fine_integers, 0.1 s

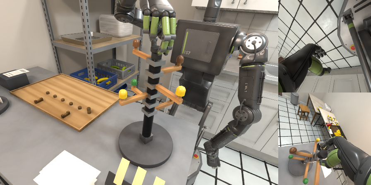R 538 19 1239, 1 2 -100, 56 83 2, 44, tips 15 18 124, 23 77 125, 6 76 125, -9 40 63, -22 39 58. L 43 283 461, -87 5 -49, -47 -39 79, 50, tips 15 -14 125, 21 -79 126, 4 -80 125, -12 -80 122, -28 -82 109. Base. Camera 885 217 1327, -70 -50 -51, -62 78 7
53784,1887,123937,9202,29988,270,4357,1486,1794,12402,2322,7689,12539,616,7612,12519,-934,3975,6334,-2155,3909,5845,4328,28312,46129,19386,-13138,-11653,4992,1503,-1449,12462,2100,-7918,12560,402,-7965,12534,-1242,-7964,12169,-2758,-8208,10949,0,0,0

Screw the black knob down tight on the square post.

53853,1864,123823,2770,31293,272,3692,1486,2294,12403,2322,7189,12539,616,7112,12519,-1034,3975,6634,-2140,3914,5872,4296,28322,46134,19394,-13135,-11660,4966,1548,-1392,12422,2097,-7934,12561,409,-7890,12542,-1244,-7947,12167,-2753,-8195,10950,0,2,1
